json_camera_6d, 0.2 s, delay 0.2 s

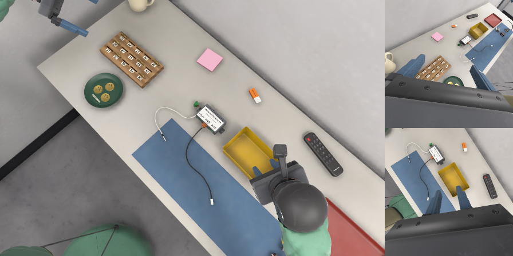R 182 100 720, -6 -20 98, 91 -41 -3, 36. L -303 -329 840, 78 31 55, -13 93 -33, 110. Camera 1012, -1 -31 -95
{"right": {"position": [0.182, 0.100, 0.720], "rotation": [-0.407, -0.889, -0.210, 0.911, -0.411, -0.029], "gripper": 0.036}, "left": {"position": [-0.303, -0.329, 0.840], "rotation": [0.612, -0.187, -0.768, -0.133, 0.933, -0.333], "gripper": 0.110}}

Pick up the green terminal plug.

{"right": {"position": [0.140, 0.044, 0.797], "rotation": [-0.380, -0.923, -0.061, 0.924, -0.381, 0.005], "gripper": 0.036}, "left": {"position": [-0.303, -0.329, 0.841], "rotation": [0.612, -0.186, -0.769, -0.134, 0.934, -0.332], "gripper": 0.110}}
